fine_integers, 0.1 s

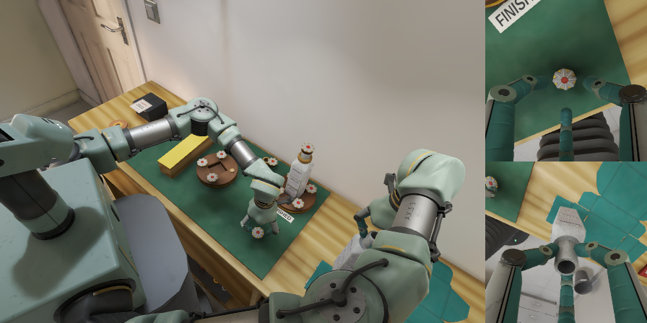R 602 -286 317, 0 1 -100, 30 -95 -1, 23, tips 0 -19 146, 16 11 146, -17 11 146. L 478 -33 78, 0 0 -100, 31 -95 0, 53, tips 0 34 146, 30 -17 147, -30 -17 146. Base. Camera 180 -366 898, 36 55 -75, 86 -50 4
60178,-28570,31712,-30999,-4768,13,2282,0,-1874,14573,1644,1062,14579,-1660,1101,14615,47773,-3330,7775,31020,4908,44,5289,0,3438,14626,2961,-1722,14652,-3022,-1706,14624,0,0,0

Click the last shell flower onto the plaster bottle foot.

60153,-28545,31840,-30997,-4765,8,797,200,27,13560,-855,-437,12979,834,-199,13024,47668,-3196,6323,31006,4905,49,5299,0,3386,14634,2977,-1720,14646,-3042,-1739,14618,1,-6,-3
